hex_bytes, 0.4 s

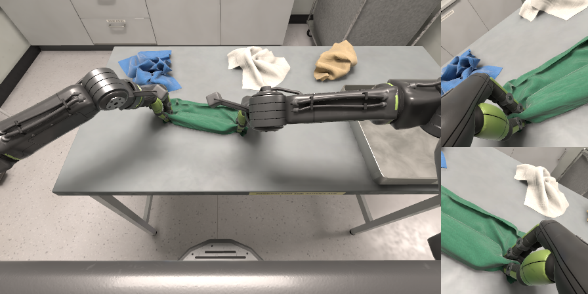R 58 487 373, -17 99 3, 19 0 98, 0, tips 16 38 126, 24 52 126, 6 49 127, -10 41 56, -22 41 51. L -156 487 413, 18 98 -3, -19 0 -98, 0, tips 15 -38 125, 26 -48 125, 7 -49 125, -10 -41 57, -22 -41 51. Base. Head 0 58. Camera 1325, 0 85 53, 100 0 0

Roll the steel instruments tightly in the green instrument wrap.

7FE8007E6800800800FFF8008008008008008008008008008058167FA7FA80F7F08038027EE800800800FFF8008008008008008008008008007FA7EF7FD800800800800800800800800
